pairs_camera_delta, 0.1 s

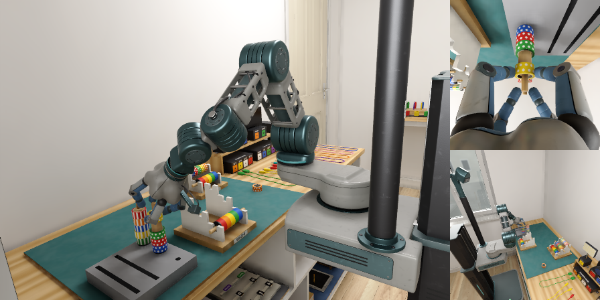R -194 148 820, -49 62 61, -87 -35 -34, 41, tips 0 -36 157, 36 0 157, 0 24 154, -24 0 153. Base. Camera 1294, -7 -96 -26

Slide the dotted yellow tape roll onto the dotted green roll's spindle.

position x=+1 y=+21 z=+6 rotation rx=-0.2 ry=-0.1 rz=-0.1 grip=-15 thumb thumb_x=+0 thumb_y=+6 thumb_z=-2 index index_x=-12 index_y=+0 index_z=-4 middle middle_x=+0 middle_y=+0 middle_z=+0 ring ring_x=+0 ring_y=+0 ring_z=+0 | base forward=+0 left=+0 turn_left=+0.0
